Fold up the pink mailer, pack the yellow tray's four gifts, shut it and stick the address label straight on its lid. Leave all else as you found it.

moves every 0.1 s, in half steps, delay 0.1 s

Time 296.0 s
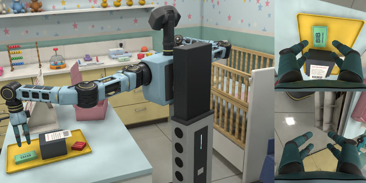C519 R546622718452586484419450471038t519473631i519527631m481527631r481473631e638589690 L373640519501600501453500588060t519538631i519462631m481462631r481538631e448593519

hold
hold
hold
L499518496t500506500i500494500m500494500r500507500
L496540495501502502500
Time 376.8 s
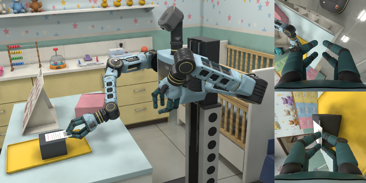C519 R419645540411530467528595511000t519496630i519507631m481507630r481496630e468592626 L523600493468586538556550434011t519514631i519486631m481486631r481513631e606587493

R513438507502500493500
R516420508505500486500
R513410507507500479500
R508412507510500474500e497438522
R505424504511500471500
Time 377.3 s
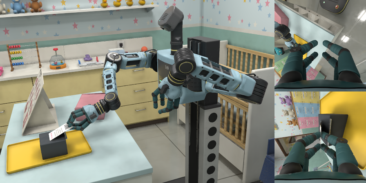C519 R421634541413536467534593513000t519496630i519507630m481507630r481496630e467584630 L523600493468586538556550434011t519514631i519486631m481486631r481513631e606587493

R504446502508500478500
R504470502505500486500
hold
hold
hold
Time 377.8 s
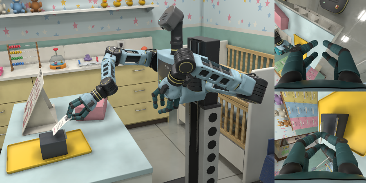C519 R422625541419550470546587517000t519496630i519507630m481507630r481496630e467577632 L523600493468586538556550434011t519514631i519486631m481486631r481513631e606587493

hold
B499497496
B496487483
B492472466
B488459450
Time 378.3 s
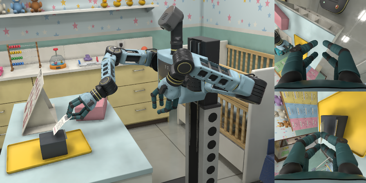C519 R420625548418550473547587516000t519496630i519507630m481507630r481496630e467577643 L519601496469586540554551433011t519514631i519486631m481486631r481513631e600587496

B484450439
B482446433
B483447433
B485452439
B488461451
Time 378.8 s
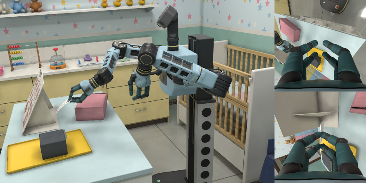C519 R409624611414550491549587505000t519496630i519507630m481507630r481496630e477577691 L495600539479587545537550422011t519514631i519486631m481486631r481513631e574587519

B492474468
B497489485
hold
hold
hold
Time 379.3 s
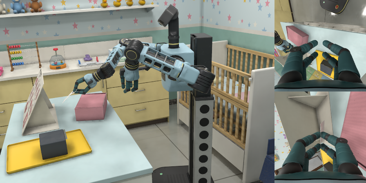C519 R409624633413550498550587501000t519496630i519507630m481507630r481496630e482577703 L489600554482587547531550419011t519514631i519486631m481486631r481513631e567587526

hold
hold
hold
hold
hold
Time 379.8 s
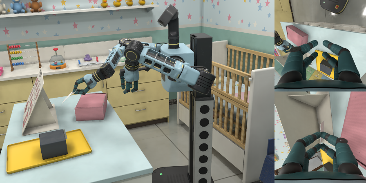C519 R409624632413550498550587501000t519496630i519507630m481507630r481496630e482577703 L489600553482587547531550419011t519514631i519486631m481486631r481513631e567587525

hold
hold
R512498509 L478508527501504502500
R521498514 L451518551504508502500
R532498521 L420530580507512502500
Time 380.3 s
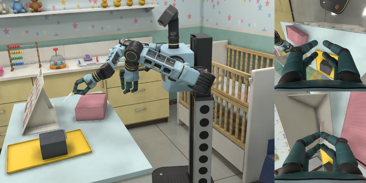C519 R409624632413550498550587501000t519496630i519507630m481507630r481496630e482577703 L489600554482586547531550419011t519514631i519486631m481486631r481513631e567587525

R535500526500500497500 L401536597508516501500
R540500529 L391540607510518503500
R542498531 L387542613510518503500
R543498530 L387542613511516504500
R543496530500500497500 L387542615511516504500
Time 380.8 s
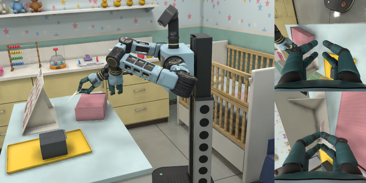C519 R416625636414550498550586501000t519496630i519507630m481507630r481496630e482575709 L470607572488584553522555419011t519514631i519486631m481486631r481513631e546589523

R543498530 L387542615511516504500
R543498530t500513493i500478486r500521487 L387542615511518504500e367528550
R543498530 L387542615511518504500e369524563
R543498530499500498500 L386542614509516505500
R543498530500500497500 L386544614509516505500
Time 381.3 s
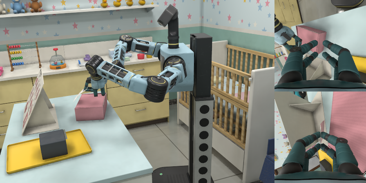C519 R425624642414551497551586501000t519496630i519506630m481507630r481496630e483572716 L445617596495579561510562422011t519514631i519486631m481486631r481513631e513595535

R543498530 L387542613509516505500
R538498526 L400538603509514505500
R532498521e505490514 L419532585506510505500
R521498514 L447520556504506505500
hold
